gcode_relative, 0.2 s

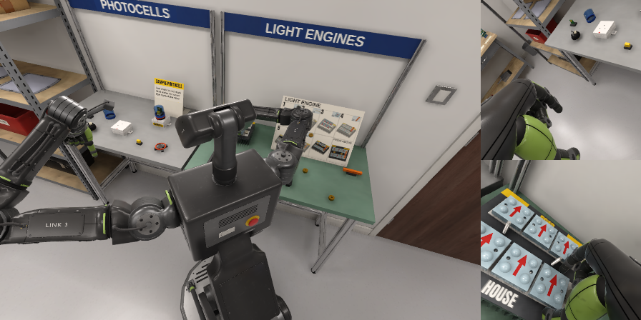R 567 -364 64, 1 1 -100, 74 -68 0, 36, tips 15 12 125, 15 82 125, 6 43 68, -10 42 59, -22 41 53. L 380 332 333, -1 0 -100, -95 -32 1, 36, tips 15 -12 124, 15 -82 125, 6 -43 74, -10 -40 66, -22 -39 59. Base. Camera -351 178 870, 61 -37 -70, -47 -88 5

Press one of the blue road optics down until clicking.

T1 G91 G1 X-0.2 Y0.1 Z10.8
T1 M100 (middle) 0.0 0.4 2.7
T1 M100 (ring) 0.0 -0.7 1.7
T1 M100 (little) 0.5 -0.6 1.6
T2 G91 G1 X0.0 Y0.0 Z0.0 A0.0 B0.0 C0.0 S36.1
